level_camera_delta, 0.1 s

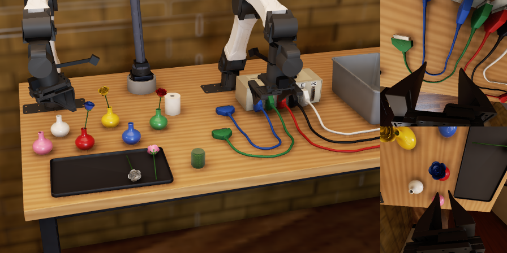R -320 710 1437, 13 99 3, 54 -4 -84, 22. L 226 739 1544, -2 100 6, 96 0 28, 75. Camera 1647, 0 47 88, 100 0 0

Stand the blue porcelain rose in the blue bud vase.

R501502499500500500500
